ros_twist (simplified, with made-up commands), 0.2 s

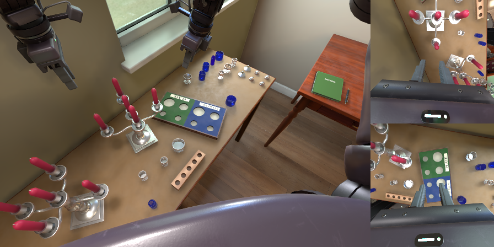R 628 -148 1118, 16 20 -97, 79 -62 0, 30. L 540 198 1183, 0 0 -100, -97 -25 0, 30. Base. Camera 126 -17 1503, 54 -13 -83, -23 -97 0

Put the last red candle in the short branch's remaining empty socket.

finished: true
